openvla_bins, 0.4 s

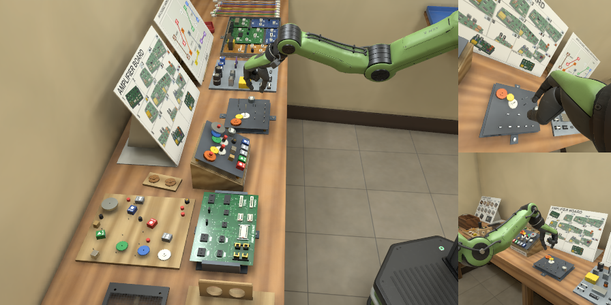R 88 -211 1436, 7 71 70, -85 -33 42, 10, tips 14 29 124, 15 64 126, 7 43 74, -10 40 66. Base. Camera 894, -2 -77 -64

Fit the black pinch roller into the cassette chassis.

122 158 62 126 91 96 28 128 129 129 128 128 128 128 128 128 128 128 128 128 128 128
